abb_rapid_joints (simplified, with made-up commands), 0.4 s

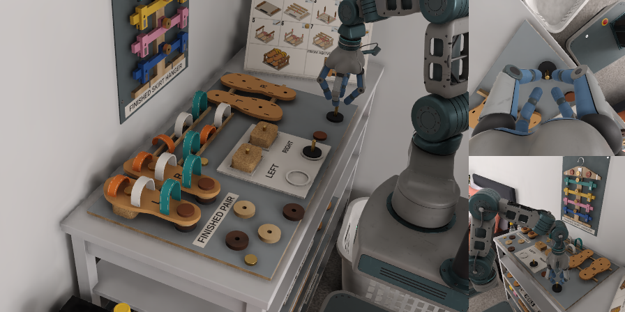R joints 82 -53 9 113 0 58 -124, 381 -329 84, 0 0 -100, -8 100 0, 33, tips 0 -27 157, 26 0 158, 0 26 157, -26 0 157. Torso joints 502. Base. Camera 37 1078 876, 34 -73 -59, -88 -47 6
MoveAbsJ [81.6,-52.7,9.0,112.9,0.1,57.9,-123.7], v10, fine, tool0;
g_MoveTo 33.3;
Set_thumb [0.0,-26.5,157.2];
Set_index [26.2,0.0,157.5];
Set_middle [0.0,25.8,157.4];
Set_ring [-26.1,0.0,157.2];
Set_torso [501.6];
Set_base [0.0,0.0,0.0];

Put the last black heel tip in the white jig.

MoveAbsJ [81.6,-52.3,11.4,114.4,-0.4,54.4,-123.1], v60, fine, tool0;
g_MoveTo 33.5;
Set_index [26.3,0.0,157.5];
Set_middle [0.0,26.0,157.4];
Set_ring [-26.2,0.0,157.2];
Set_base [0.1,0.0,0.0];
